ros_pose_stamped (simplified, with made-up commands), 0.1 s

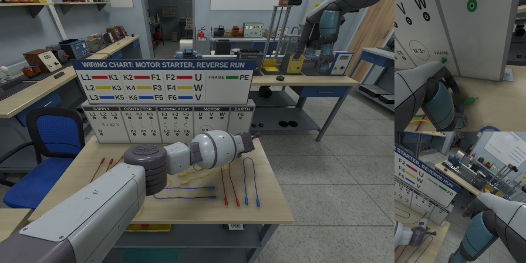R 653 -313 1391, 0 0 -100, 100 0 0, 83, tips 21 -14 152, 22 125 154, 8 54 93. L 860 -212 821, 18 -26 -95, -82 -58 0, 13, tips 24 -35 134, 26 -81 135, 9 -55 92. Base. Head 0 38. Camera 161 0 1520, 79 0 -62, 0 -100 0
right_pose: {position: {x: 0.6534, y: -0.3133, z: 1.3909}, orientation: {x: 0.707, y: 0.707, z: 0.002, w: 0.000}}
right_gripper: {position: 0.0830}
right_thumb: {thumb_x: 0.0214, thumb_y: -0.0138, thumb_z: 0.1519}
right_index: {index_x: 0.0220, index_y: 0.1254, index_z: 0.1541}
right_middle: {middle_x: 0.0083, middle_y: 0.0539, middle_z: 0.0931}
left_pose: {position: {x: 0.8599, y: -0.2119, z: 0.8207}, orientation: {x: 0.876, y: -0.455, z: 0.142, w: 0.074}}
left_gripper: {position: 0.0125}
left_thumb: {thumb_x: 0.0243, thumb_y: -0.0351, thumb_z: 0.1335}
left_index: {index_x: 0.0260, index_y: -0.0813, index_z: 0.1351}
left_middle: {middle_x: 0.0087, middle_y: -0.0547, middle_z: 0.0923}
base: {forward: 0.0000, left: 0.0000, turn_left: 0.000}
head: {pan: -0.001, tilt: 0.663}

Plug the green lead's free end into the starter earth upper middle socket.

right_pose: {position: {x: 0.6535, y: -0.3135, z: 1.3903}, orientation: {x: 0.707, y: 0.707, z: 0.002, w: 0.000}}
right_gripper: {position: 0.0832}
right_thumb: {thumb_x: 0.0212, thumb_y: -0.0135, thumb_z: 0.1519}
right_index: {index_x: 0.0219, index_y: 0.1295, index_z: 0.1525}
right_middle: {middle_x: 0.0083, middle_y: 0.0539, middle_z: 0.0929}
left_pose: {position: {x: 0.8639, y: -0.2169, z: 0.8137}, orientation: {x: 0.876, y: -0.454, z: 0.142, w: 0.075}}
left_gripper: {position: 0.0128}
left_thumb: {thumb_x: 0.0242, thumb_y: -0.0353, thumb_z: 0.1337}
left_index: {index_x: 0.0260, index_y: -0.0814, index_z: 0.1350}
left_middle: {middle_x: 0.0087, middle_y: -0.0543, middle_z: 0.0917}
base: {forward: 0.0001, left: 0.0000, turn_left: 0.000}
